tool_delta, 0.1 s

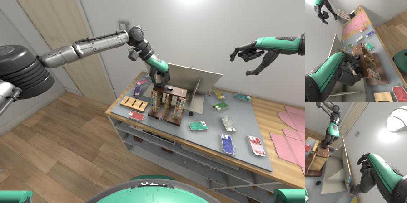R 339 200 369, -22 94 28, -60 -35 72, 41, tips 15 9 117, 15 86 118, 6 44 75, -10 40 66, -22 39 59. L 31 312 405, -1 100 0, -99 -1 12, 18, tips 16 -30 124, 24 -65 126, 6 -62 125, -10 -41 58, -21 -40 53. Base. Head 0 45. Camera 540, 0 74 67, 100 0 0

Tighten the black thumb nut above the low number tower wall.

R500500500500500500501t500499500i500500500m500500500r500500500l500500499 L500499500500499554485t500491498i498506498m500503499r500499499l500499498 B500500500
